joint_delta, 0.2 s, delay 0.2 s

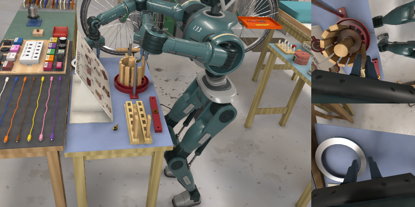R joints 93 42 -114 66 -79 71 -88, 564 -341 45, 0 0 -100, -95 -32 0, 28. L joints 102 4 -92 104 102 -86 -22, 325 -69 183, -1 0 -100, -86 51 0, 11. Torso joints 388. Base. Camera 598 1235 872, -22 -78 -59, -98 20 9

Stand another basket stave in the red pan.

L481498479508471516503489 B500500500
